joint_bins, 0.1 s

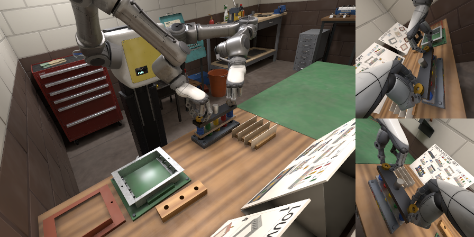R joints 129 37 -131 112 -117 23 -85, 565 -31 128, 0 0 -100, 89 46 0, 20, tips 15 31 134, 26 66 135, 7 68 135, -11 44 63. L joints 66 69 -67 130 69 -52 27, 572 149 127, 1 0 -100, -60 80 0, 16, tips 16 -33 133, 23 -70 136, 6 -60 133, -11 -45 63. Torso joints 711. Base. Camera 1065 -433 534, -73 44 -53, 58 80 -13

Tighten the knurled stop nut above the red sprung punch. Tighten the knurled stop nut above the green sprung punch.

128 127 128 127 131 129 129 14 128 128 129 128 128 128 128 128 128 128 128 128 128 128 128 128 128 128 128 3 128 128 128 128 129 128 128 128 128 128 128 128 128 128 128 128
